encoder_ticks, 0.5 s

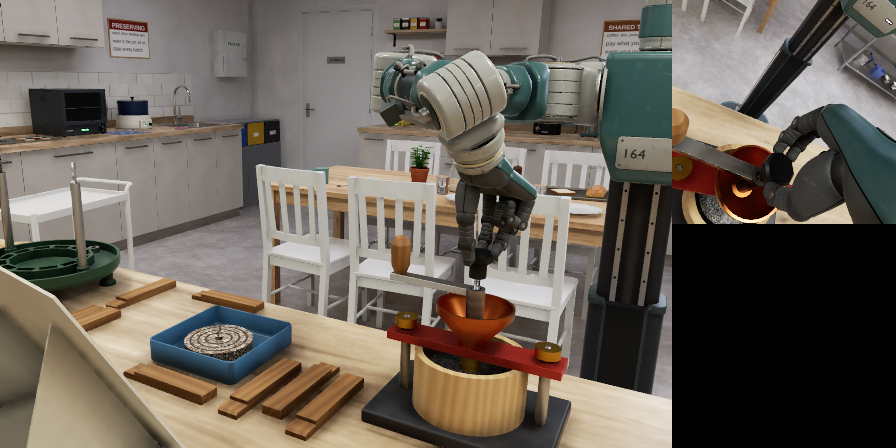R joints 93 36 -94 72 122 -113 -122, 515 -180 1147, -1 -4 -100, -96 28 0, 30, tips 15 25 124, 23 69 125, 5 69 124, -10 43 56, -22 41 51. Torso joints 835. Base. Camera 1236 -16 1357, -86 -44 -24, -46 89 1
3110,2462,975,2863,3436,766,655,30,15,25,124,23,69,125,5,69,124,-10,43,56,-22,41,51,835,0,0,2048

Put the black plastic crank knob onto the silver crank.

3134,2455,912,2856,3462,796,629,15,17,49,117,21,55,121,6,58,120,-10,43,56,-21,41,52,830,0,0,2048
